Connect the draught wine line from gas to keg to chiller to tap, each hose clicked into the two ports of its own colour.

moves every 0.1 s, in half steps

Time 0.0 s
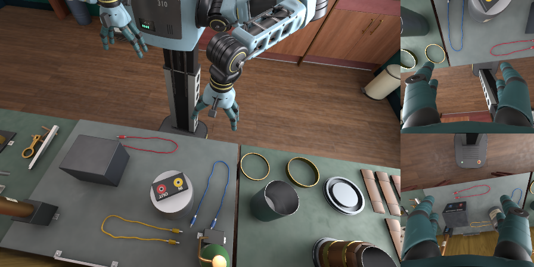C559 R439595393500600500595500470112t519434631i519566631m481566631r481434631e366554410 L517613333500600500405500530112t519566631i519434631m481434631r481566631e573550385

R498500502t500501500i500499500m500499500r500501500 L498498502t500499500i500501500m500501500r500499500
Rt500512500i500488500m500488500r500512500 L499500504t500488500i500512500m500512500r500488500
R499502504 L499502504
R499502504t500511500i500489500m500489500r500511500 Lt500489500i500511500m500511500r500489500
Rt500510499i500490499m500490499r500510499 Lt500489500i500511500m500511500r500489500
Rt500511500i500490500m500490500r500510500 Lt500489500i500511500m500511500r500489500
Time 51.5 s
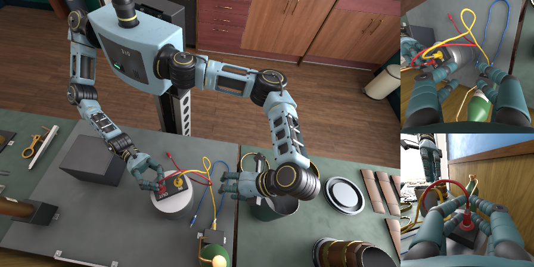C559 R472650291573496432431495427002t518492631i519510632m481512631r481487631e380647384 L528640285452586516585550482034t518525631i519475631m481475631r481525631e557599352

R500526500
R500516500
R500506500
R500498500
R500496502
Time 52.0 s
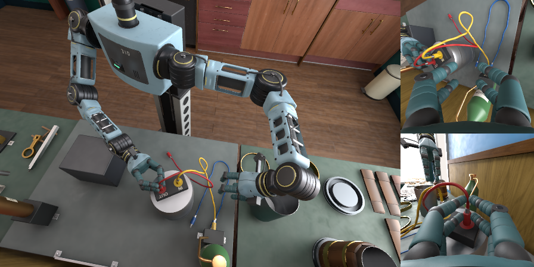C559 R472650290573497431431495427002t518492631i519510632m481512631r481487631e380647384 L529640285452586516585550482034t518525631i519475631m481475631r481525631e557599352

R500496502
hold
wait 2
Rt500527483
Rt500518489i500471481m500472483r500527484
Rt500499497i500494494m500494496r500506496
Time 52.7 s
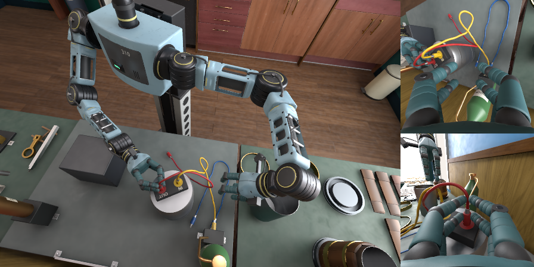C559 R472650290573498431431495427002t518492631i519510632m481512631r481487631e380647385 L529640285452586516585550482034t518525631i519475631m481475631r481525631e557599352

Rt500485500i500513499m500511500r500490500
Rt500483500i500516499m500513500r500488500
Rt500483501i500518501m500514501r500487501
Rt500493501i500509501m500508501r500493501
Rt500499500i500503500m500502500r500498500
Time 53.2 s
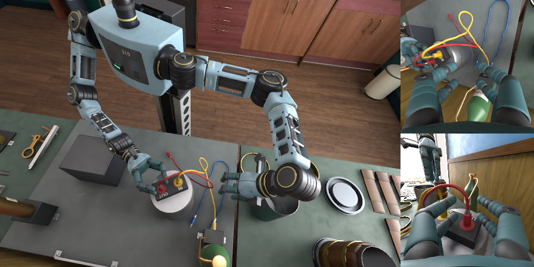C559 R472650290573498431431495427036t518474631i519526631m481526631r481474631e380647385 L529640285452586516585550482034t518525631i519475631m481475631r481525631e557599352

R493496507500500502500
R468482528510504510500i500499500r500501500
R438464552520508519500e435512534
R410454563527512528500e413502536
R389452559530514531500e403480526
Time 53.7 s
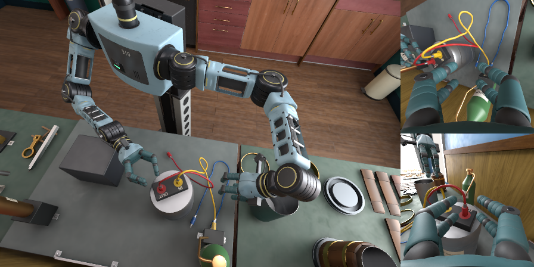C559 R462646297569513429429496430034t518475631i519525631m481525631r481475631e371649389 L529640285452586516585550482034t518525631i519475631m481475631r481525631e557599352

R378454544532514531500e401456512
R373458531534514530500e401436502
R370462523536514530500
R369464517536514530500
R367468520536514530500
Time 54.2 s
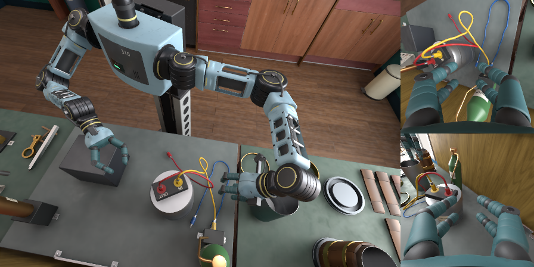C559 R436639302556543429423496437034t518475631i519525631m481525631r481475631e352638391 L529640284452586517585550482034t518525631i519475631m481475631r481525631e557599352

R366472524538514530500
R368482534537514528500e438426515
R371490541539514527500
R375500553539514525500
R381510564541516525500
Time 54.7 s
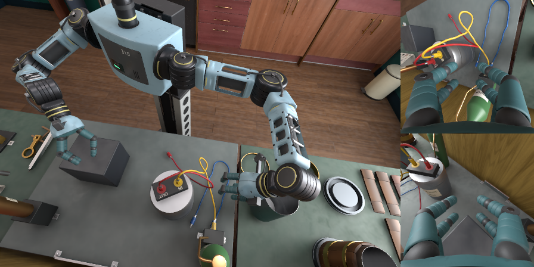C559 R410637310539569439418497444034t518475631i519525631m481525631r481475631e339624395 L529640285452586516585550482034t518525631i519475631m481475631r481525631e557599352

R391520574541516525500
R399530583543516525500
R406536590543514523500e465470543
R411542595543514523500e468474546
R414544597544514521500e472478546
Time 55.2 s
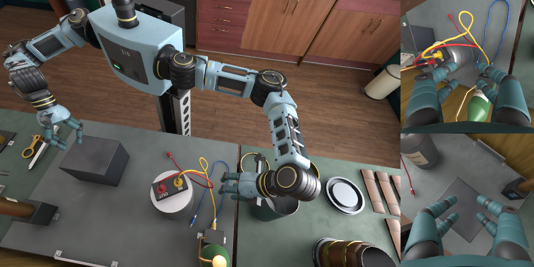C559 R390644327521588458412498452034t518475631i519525631m481525631r481475631e331618405 L529640285452586516585550482034t518525631i519475631m481475631r481525631e557599352

R414546597544514521500e476482545
R411542593546516518500
R412534587544514519500
R434522563533512512500
R462512537
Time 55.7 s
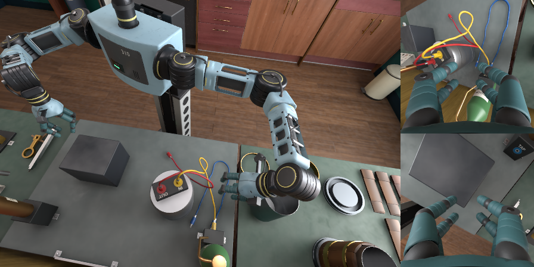C559 R374652344508598482409500460034t518475631i519525631m481525631r481475631e327616414 L529640285452586516585550482034t518525631i519475631m481475631r481525631e557599352

hold
hold
hold
hold
B499501503
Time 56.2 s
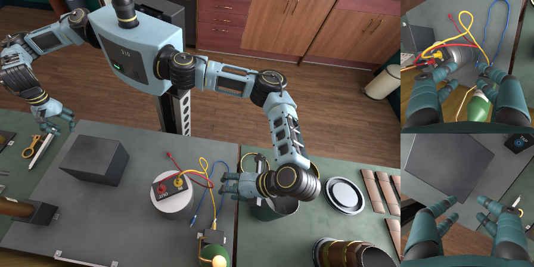C559 R373652345507598484408500461034t518475631i519525631m481525631r481475631e326615415 L529640285452586516585550482034t518525631i519475631m481475631r481525631e557599352

B495505511
B489510522
B482516534
B477521545
B472524555
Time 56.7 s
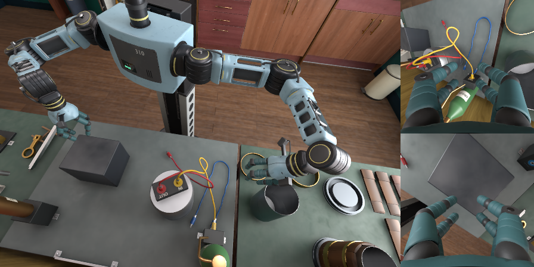C559 R390652341509598485412501452034t518475631i519525631m481525631r481475631e336615405 L550640296451587512586550490034t518525631i519475631m481475631r481525631e572599366

B468527563
B464530569
B462532573
B461532575
B460532576
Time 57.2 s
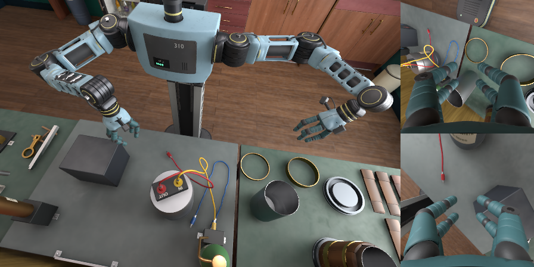C559 R436652337512599488428500430034t518475631i519525631m481525631r481475631e367615385 L603640336450586498585550513034t518525631i519475631m481475631r481525631e605599409

B461532575
B463531572
B466529567
B469526560
B474522551
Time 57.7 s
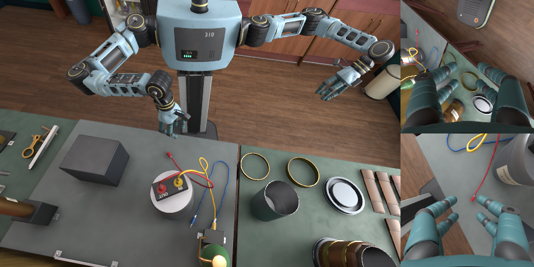C559 R485652347515599492451500413034t518475631i519525631m481525631r481475631e402615374 L645640393452586484578550537034t518525631i519475631m481475631r481525631e625599460

B479518542
B484514531
B490509519
B496504508
hold
